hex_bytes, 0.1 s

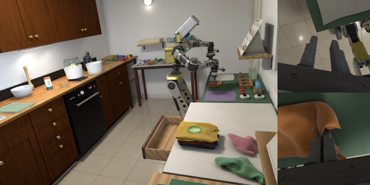R 670 657 1999, 0 100 -1, -36 -1 -93, 3. L 783 549 2453, -1 100 0, -78 0 -63, 24. Base. Camera 1501, -4 31 95, 99 14 0

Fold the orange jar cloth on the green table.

8057B37BB7EB801800FFF800800800800800800C7D800800800
